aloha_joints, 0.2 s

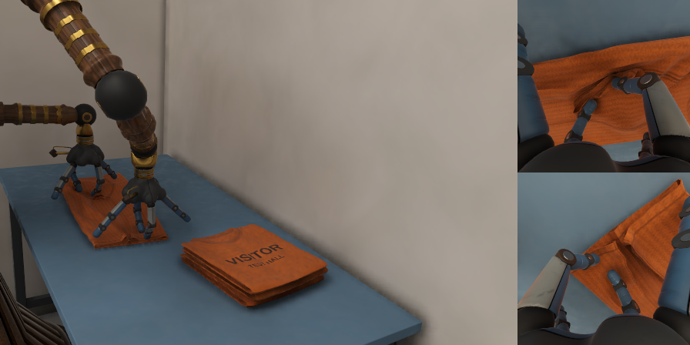R joints 69 54 -138 106 36 -66 -24, 405 -235 821, 1 0 -100, 1 100 0, 29, tips 0 -24 178, 146 0 157, -1 24 178, -147 0 157. L joints 11 -26 -13 112 -6 -87 -59, 339 186 824, 0 0 -100, -50 87 0, 49, tips 0 34 179, 146 0 157, 0 -34 178, -146 0 157. Torso joints 613. Base. Camera -124 -1631 1489, 53 79 -30, 84 -54 7
[0.186, -0.447, -0.232, 1.956, -0.100, -1.516, -1.023, 0.25, 0.000, 0.034, 0.179, 0.146, 0.000, 0.157, 0.000, -0.034, 0.178, -0.146, 0.000, 0.157, 1.210, 0.945, -2.401, 1.856, 0.632, -1.149, -0.418, 0.15, 0.000, -0.024, 0.178, 0.146, 0.000, 0.157, -0.001, 0.024, 0.178, -0.147, 0.000, 0.157, 0.613, 0.000, 0.000, 0.000]

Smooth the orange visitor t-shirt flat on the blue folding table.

[0.186, -0.448, -0.231, 1.958, -0.100, -1.518, -1.024, 0.27, 0.000, 0.036, 0.179, 0.145, 0.000, 0.158, 0.000, -0.037, 0.179, -0.146, 0.000, 0.157, 1.210, 0.943, -2.403, 1.851, 0.634, -1.146, -0.420, 0.17, 0.000, -0.028, 0.179, 0.146, 0.000, 0.157, 0.001, 0.027, 0.179, -0.146, 0.000, 0.157, 0.612, 0.000, 0.000, 0.000]
